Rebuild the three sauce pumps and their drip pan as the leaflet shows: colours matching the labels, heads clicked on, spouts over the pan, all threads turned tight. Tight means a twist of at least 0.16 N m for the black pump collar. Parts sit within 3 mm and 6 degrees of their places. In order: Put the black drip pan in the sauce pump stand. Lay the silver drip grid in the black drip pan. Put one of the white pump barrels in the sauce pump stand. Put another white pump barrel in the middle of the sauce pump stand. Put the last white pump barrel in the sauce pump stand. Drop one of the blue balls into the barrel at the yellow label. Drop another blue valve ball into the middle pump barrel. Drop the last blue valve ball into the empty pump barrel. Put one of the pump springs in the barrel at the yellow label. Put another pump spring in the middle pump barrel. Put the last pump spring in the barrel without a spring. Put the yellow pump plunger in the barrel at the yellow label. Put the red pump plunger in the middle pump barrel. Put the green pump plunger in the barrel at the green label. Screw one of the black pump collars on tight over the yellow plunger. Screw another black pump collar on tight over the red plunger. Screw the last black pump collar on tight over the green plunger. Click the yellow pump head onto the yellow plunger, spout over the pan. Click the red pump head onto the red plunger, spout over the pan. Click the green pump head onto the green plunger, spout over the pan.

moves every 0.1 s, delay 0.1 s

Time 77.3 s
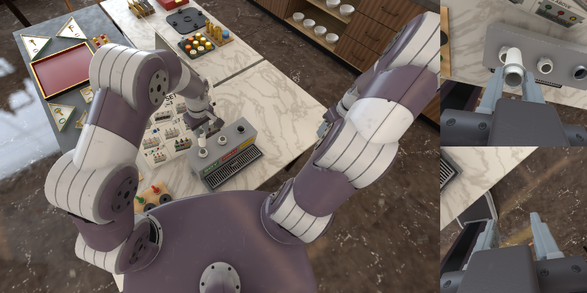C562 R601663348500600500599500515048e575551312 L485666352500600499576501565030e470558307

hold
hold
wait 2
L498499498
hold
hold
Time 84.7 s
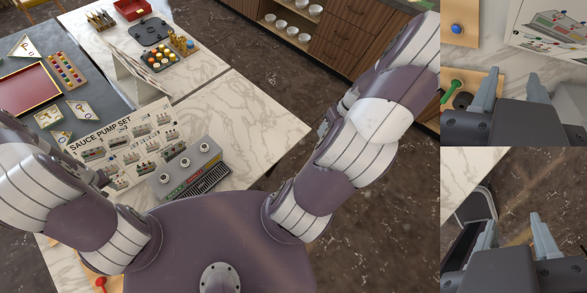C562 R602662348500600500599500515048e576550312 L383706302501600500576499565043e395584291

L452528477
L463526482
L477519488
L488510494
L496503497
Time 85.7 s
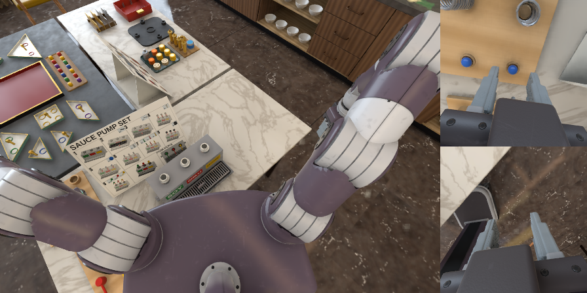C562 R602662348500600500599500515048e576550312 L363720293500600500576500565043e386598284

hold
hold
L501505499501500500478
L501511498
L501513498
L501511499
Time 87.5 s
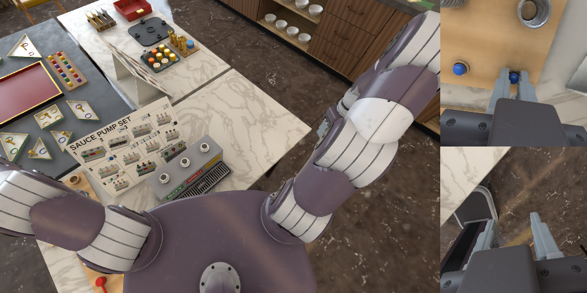C562 R602662348500600500599500515048e576550312 L363726292500600500576500565015e385604284

L509481503
L516477507
L527474512
L538473517
L540476518
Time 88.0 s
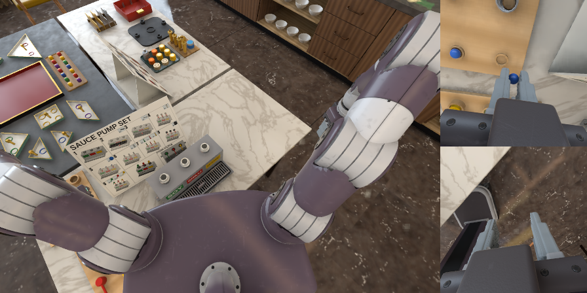C562 R602662348500600500599500515048e576550312 L372714297499600500576500565015e392589289

L541481518
L546483521
L552482524
L555481525e541481525
L556481526e547482522
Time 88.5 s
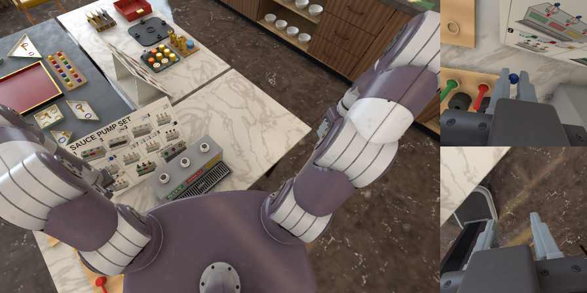C562 R602662348500600500599500515048e576550312 L395705308499600500576500565015e405579299

L556482526e550484519
L555484526e551486515
L555485527e553488511
L555485528500500500500
L556486528
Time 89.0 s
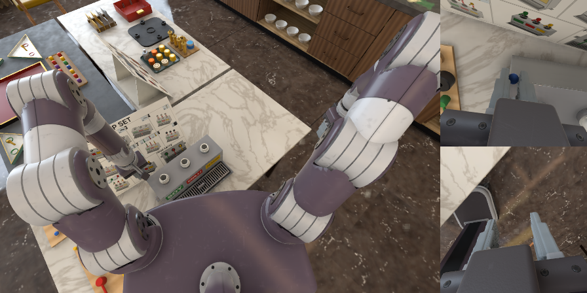C562 R602663348500600500599500515048e576551312 L429696324499600500576501565015e437570311

L557488527
L558491526
L558492528
L558495528
L557497527500500499500
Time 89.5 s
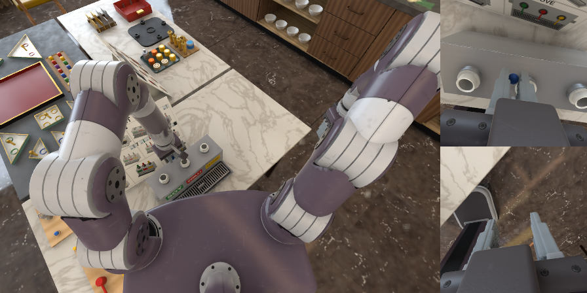C562 R602663348500600500599500515048e575551312 L460690340498600500576501565015e461569314

L553499525
L545500521
L532499515
L519499509
L508499504
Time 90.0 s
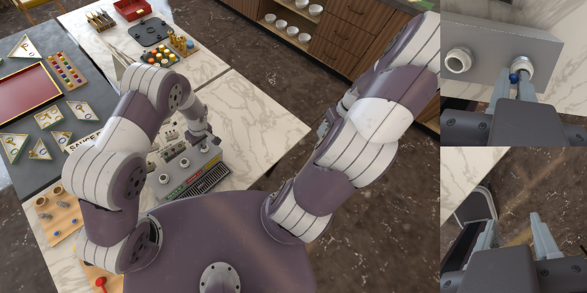C562 R601663348500600500599500515048e575550312 L484689351499600500576501566015e473574316

L502499501
hold
hold
hold
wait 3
L498504498
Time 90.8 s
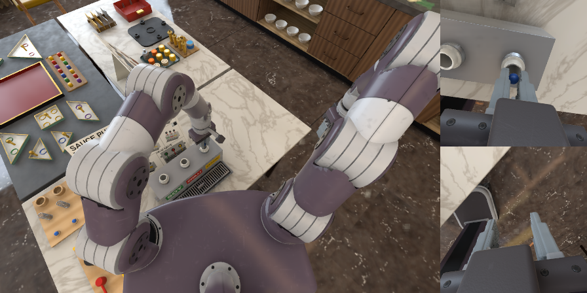C562 R601663348500600500599500515048e575551312 L486689352500600500576500566015e473574316

L498509498
L499508498
L499504499
hold
hold
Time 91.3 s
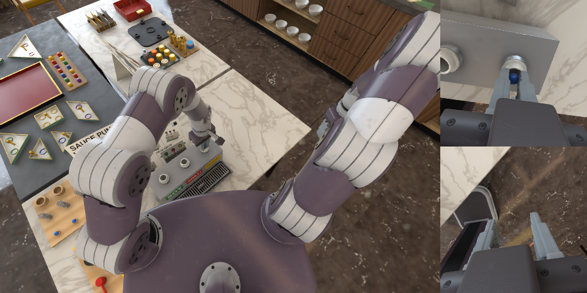C562 R601663348500600500599500515048e575550312 L485693352500600500576500565015e474576317

L500500499500499500513
hold
hold
hold
L499498499
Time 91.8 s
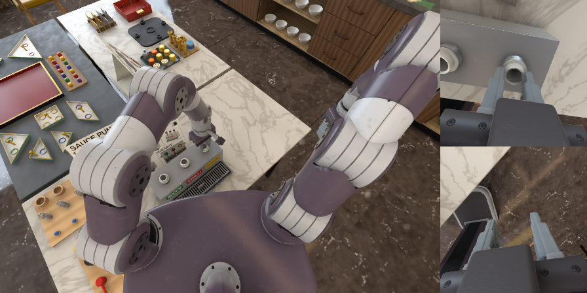C562 R601663348500600500599500515048e575551312 L485693352500600500575501566028e474576318

L499493499
L497487498
L491486494
L482488489
L468494483
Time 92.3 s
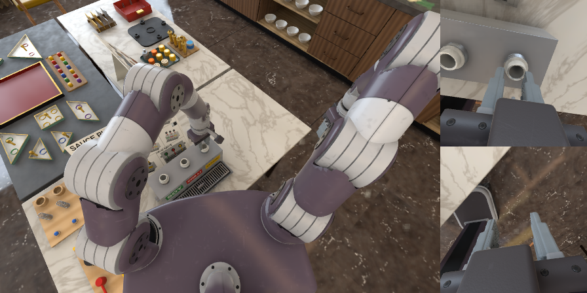C562 R601663348500600500599500515048e575550312 L483688350500600500575500566028e471571315

L456500477
L448502473
L444502470500500500500
L443502469
L443503469
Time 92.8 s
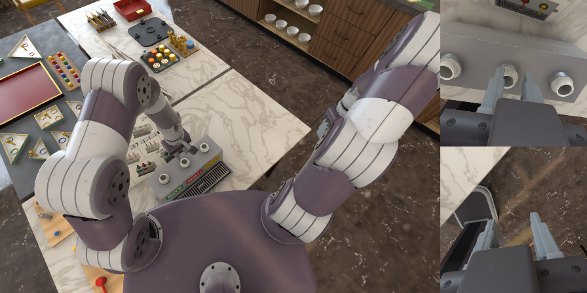C562 R602663348500600500599500515048e575551312 L460688339500600500575499566028e457566312

L443506469
L444509469
L444512470
L445514471500500500500e453512489
L445515471e453515484
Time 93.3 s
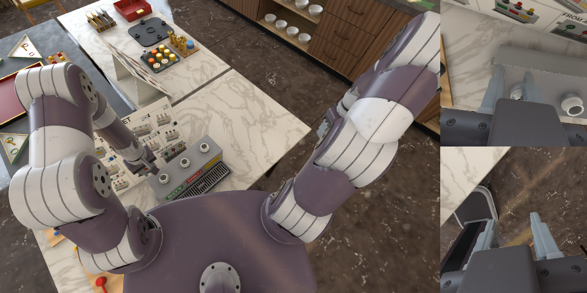C562 R602663348500600500599500515048e576551312 L426694320500600500575500566028e428569307

Re499500499 L444516472e456517477
Re500499500 L444517471e458520473
Re500499501 L445517471e460520473
L445518470
L445519470
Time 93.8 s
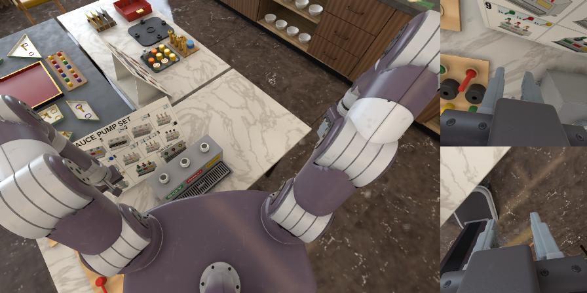C562 R602662348500600500599500515048e576550313 L396702305501600501575499566028e405579294

L444519470
L444519471
L445519471
L446519471
L451518473
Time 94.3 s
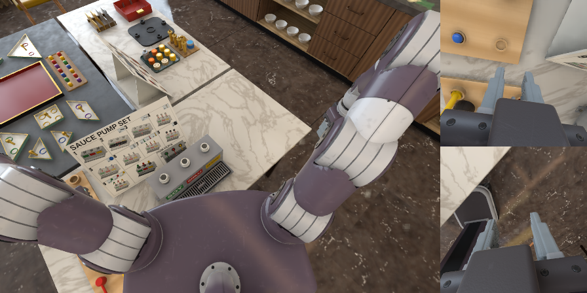C562 R602662348500600500599500515048e576550313 L366713289501600501575498566028e387593279

L458516477
L470511484
L482506490
L491502495499500501500
hold
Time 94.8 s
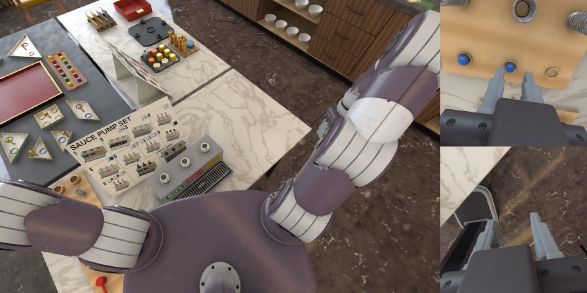C562 R602662348500600500599500515048e576550313 L349720280501600501575499566028e382602273

hold
hold
hold
hold
L501499500
L502499500
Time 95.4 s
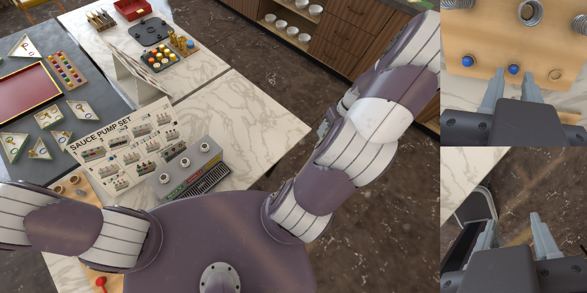C562 R602662348500600500599500515048e576550313 L349720280500600500575500566028e382602273

hold
hold
hold
L500505499500500500494
L500511498
L500513498
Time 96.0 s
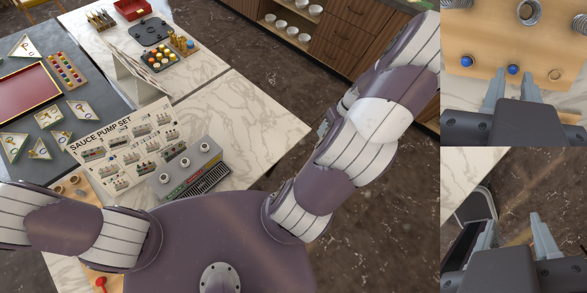C562 R602662348500600500599500515048e576550313 L349721280500600500575500566022e381604273

L500512499
L501509500
L501505500
hold
hold
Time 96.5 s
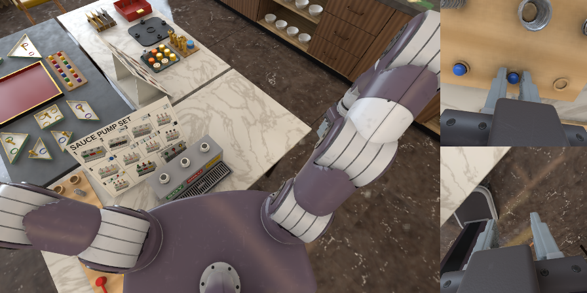C562 R602662348500600500599500515048e576550313 L349727280500600500575500566022e381608273

hold
L500500499500500500491
hold
hold
hold
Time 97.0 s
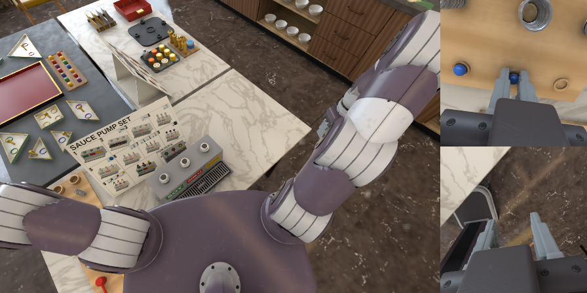C562 R602662348500600500599500515048e576550313 L348727280500600500575500566015e381608273

L501499499
L501494500
L503487501
L513482505
L525481510
L538480516
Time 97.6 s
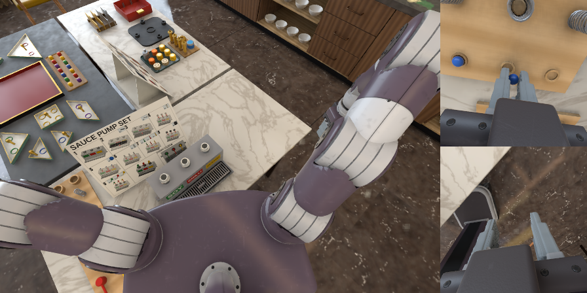C562 R602662348500600500599500515048e576550313 L354720282500600500575500566015e384600276

L548479522
L554479524
L556479524
L556478524
L556478524
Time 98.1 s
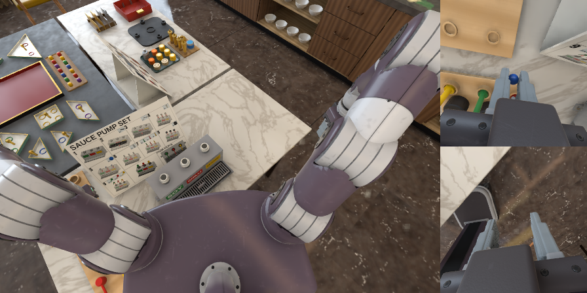C562 R602662348500600500599500515048e576550312 L380710294499600499575501566015e394587285

L556479524
L555479524
Re500499500 L555479524e547479517
L555479524500500500500e551481512
L556479524
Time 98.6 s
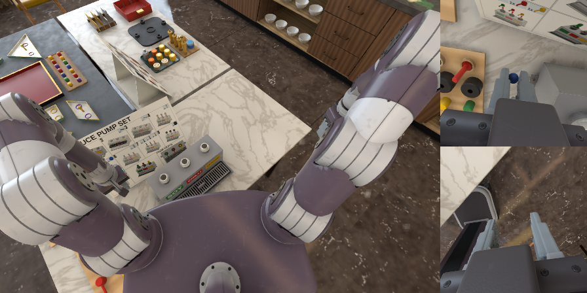C562 R602662348500600500599500515048e576550312 L413697310499600499575501566015e423572299

L556480524
L557484524
L557489525
L558493526
L557497526
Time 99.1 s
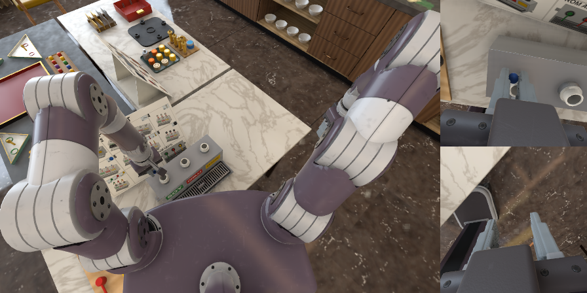C562 R602662348500600500599500515048e576550313 L441690323498600500575502566015e443566303

L553499524
L546499520
L533499514
L519499509501500499500
L508500504
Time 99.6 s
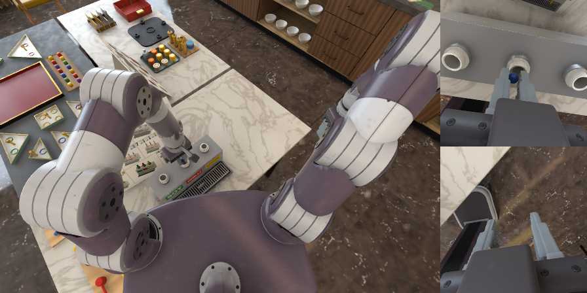C562 R601663348500600500599500515048e575550312 L465689334499600500575501566015e461568307

hold
L500499500
hold
hold
hold
hold
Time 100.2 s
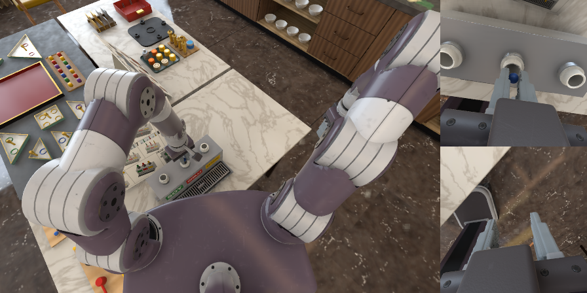C562 R602663348500600500599500515048e575550312 L466689335499600500575500566015e462568308

L498500498
hold
L499499499
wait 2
L498502499
L497505499
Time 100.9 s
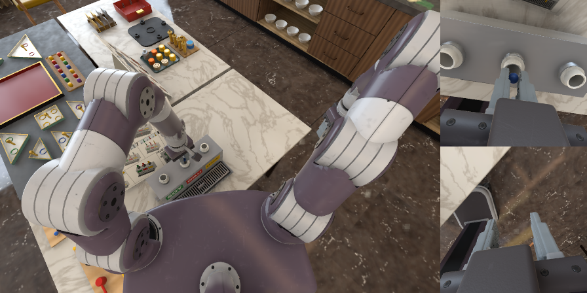C562 R602662348500600500599500515048e575550312 L466690335499600500575500566015e461568308

L498506499
L498506499
L499505499
L499503498
L499501498
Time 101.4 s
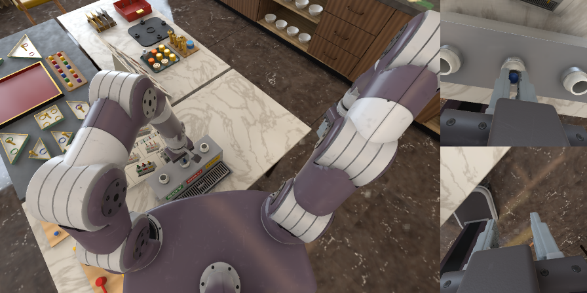C562 R602662348500600500599500515048e575550312 L465693335499600500575500566015e462571309

hold
hold
L499499499500500499513
hold
hold
hold
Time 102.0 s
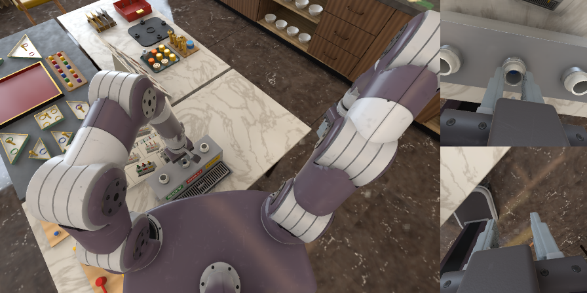C562 R602662348500600500599500515048e575550312 L465693335500600500575500566028e461571310

L499496499
L499489499
L494486496
L486488492
L473493486
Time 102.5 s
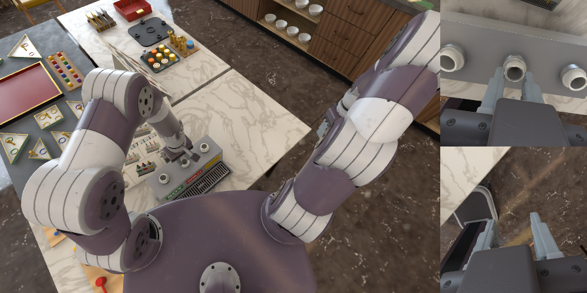C562 R602663348500600500599500515048e575550312 L463689334500600500575500566028e459566307

L458499478
L448503473
L443504470
L442506469
L442509469
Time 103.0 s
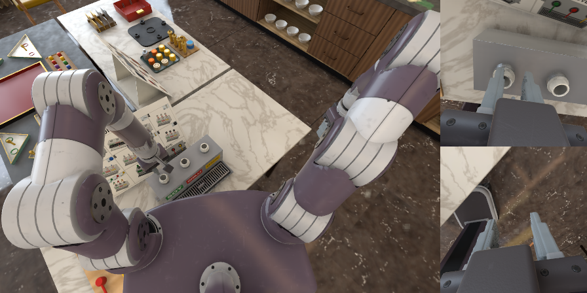C562 R602662348500600500599500515048e576550312 L438689321501600501575499566028e439565302

L442512469
L442515470
L442516471e452517482
Re499499499 L442517471e457519475
L442517471e461520471
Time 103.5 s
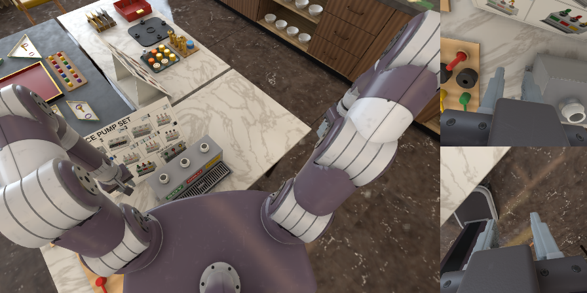C562 R602662348500600500599500515048e576550312 L407697304500600500575500566028e412572294

Re499500499 L441517471e463521471
Re500499500 L441517471500500501500e466522471
L442517471
L442518470
L442518470
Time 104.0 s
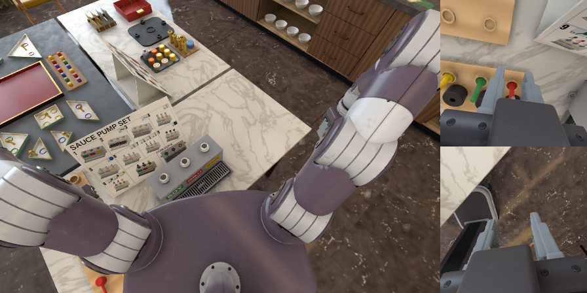C562 R602662348500600500599500515048e576550313 L375707289501600501575499566028e393585279

L442518470
L442518470
L445518471
L450516474
L461512480
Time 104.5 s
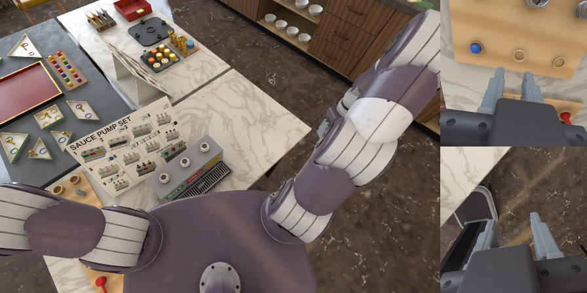C562 R602662348500600500599500515048e576550313 L345717273501600501575499566028e380603267

L474508486499500501500
L486504492
L495501497
hold
hold
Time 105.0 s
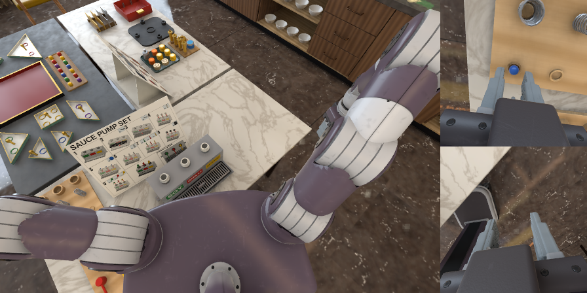C562 R602662348500600500599500515048e576550313 L335720267501600500575499566028e378609264

L500499500
hold
L501499500
hold
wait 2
L501505500500500500494
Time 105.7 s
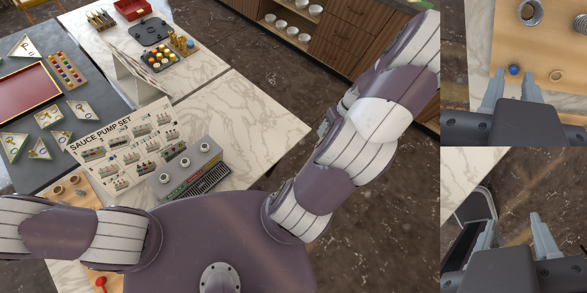C562 R602662348500600500599500515048e576550313 L335720268500600500575500566028e378609264

L501510500
L500512500
L500512500
L501509499
L501504499
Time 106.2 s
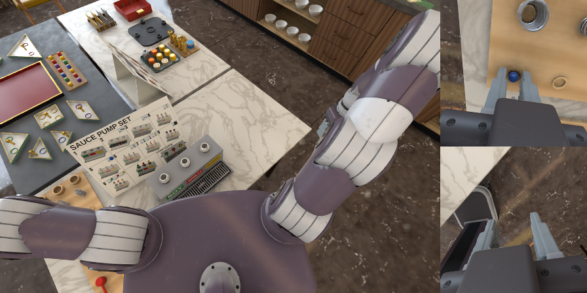C562 R602662348500600500599500515048e576550313 L335726268501600500575500566022e378615264

hold
hold
L501501500
hold
L501501500500500500491
hold
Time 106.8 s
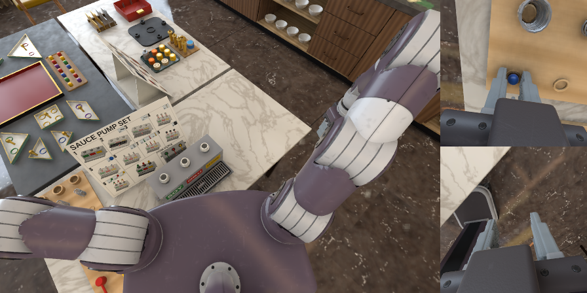C562 R602662348500600500599500515048e576550313 L334726268500600500575500566020e378615265

L501500499
hold
L501499499
L501493500
L504487501
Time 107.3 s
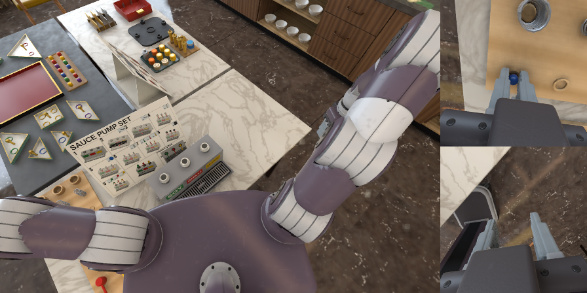C562 R602662348500600500599500515048e576550313 L335725268500600500575500566015e378614264

L515483506
L528482511
L542481517
L553481523
L558480525
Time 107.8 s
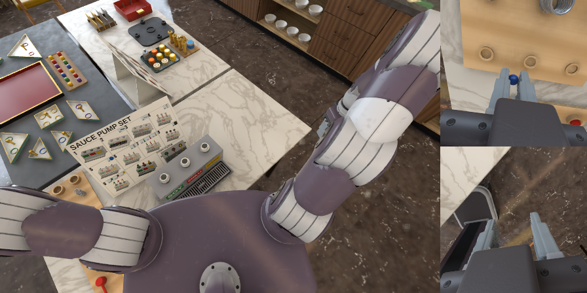C562 R602662348500600500599500515048e576550313 L352716276499600500575501566015e384597271

L560480525
L561480525
L560480525501500499500
L560480524
L560481524
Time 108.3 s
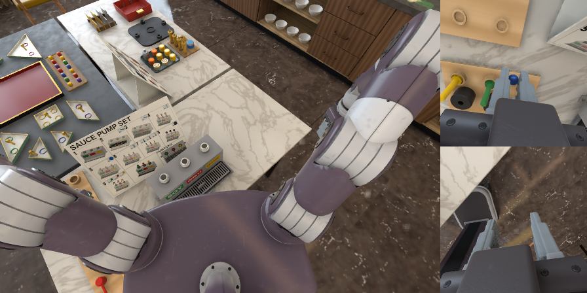C562 R602662348500600500599500515048e576550313 L381706289499600500575501566015e396583281

L560481525e539479526
L560480525e546480523
L559480524e552481518
L558481524e557483511
L557481525499500500500e558485505
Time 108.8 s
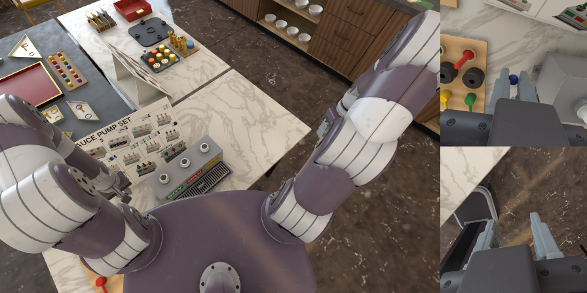C562 R602663348500600500599500515048e576550313 L418696304499600501575500566015e424569296

L556482525
L554486523
L549492519
L535496515
L522498509
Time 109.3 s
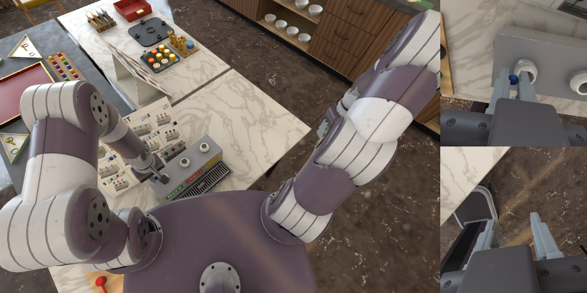C562 R602663348500600500599500515048e575550313 L444689316498600499575502566015e447565299

L511499504
hold
hold
hold
hold
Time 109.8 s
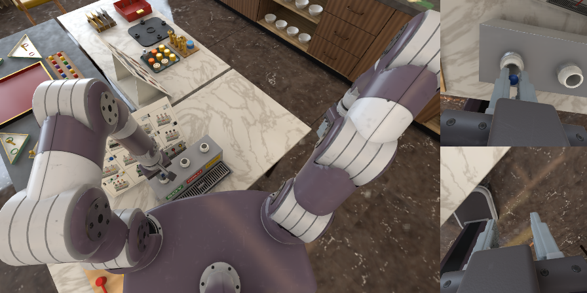C562 R602662348500600500599500515048e576550313 L447689318500600500575501566015e449565299

hold
L499500499
L499500498
hold
hold
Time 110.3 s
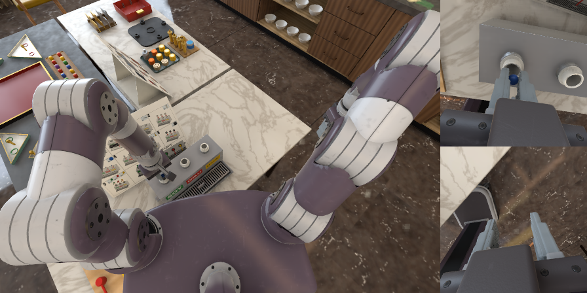C562 R602662348500600500599500515048e576550313 L447689318500600500575500566015e449565299

hold
L498502499
L498505498
L498507498
L498506499
L499504499
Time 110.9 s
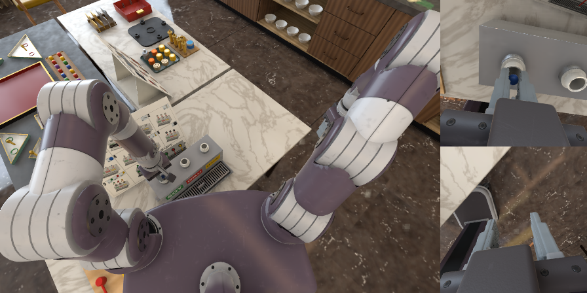C562 R602662348500600500599500515048e576550313 L446692317500600500575501566015e448567301

L499503499
hold
hold
hold
L500499499500500500525
hold
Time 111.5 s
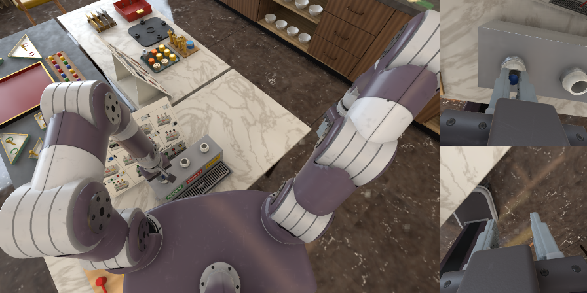C562 R602662348500600500599500515048e576550313 L446693317500600500575500566015e448568302

hold
hold
L499496499
L498489499
L493485498
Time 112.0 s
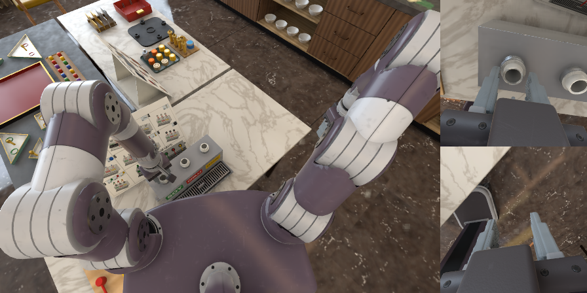C562 R602663348500600500599500515048e576550313 L446692317500600500575501566040e448567301

L485485497
L471488497
L456490495
L445492494
L439492494
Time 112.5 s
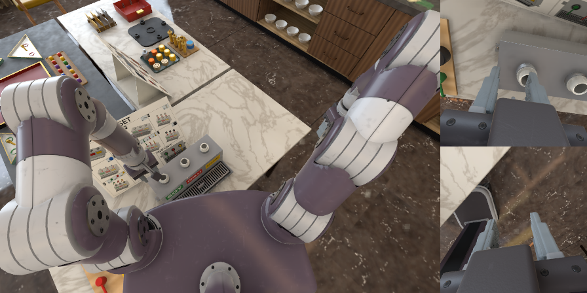C562 R602663348500600500599500515048e576550313 L431685316500600500575500566040e436561295

L436491494
L435491493
L435492493
L436492493
L439493493
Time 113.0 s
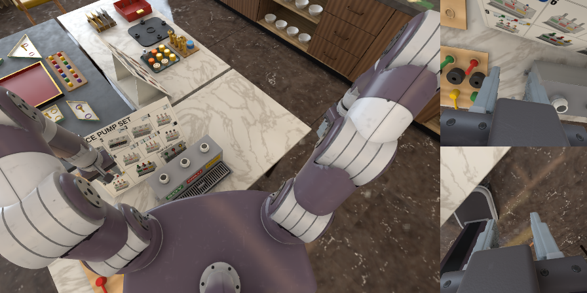C562 R602662348500600500599500515048e576550313 L396680313501600501575499566040e418562289

L444494494
L448497494
L449502494
L454509495
L464518496500500501500
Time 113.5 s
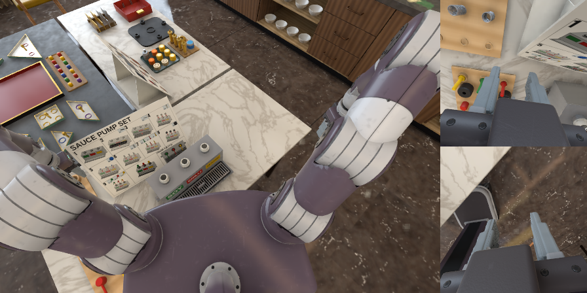C562 R602662348500600500599500515048e576550313 L369678310501600500575499566040e406567287

L471531497
L475545497
L479551497
L482549498
L486540498
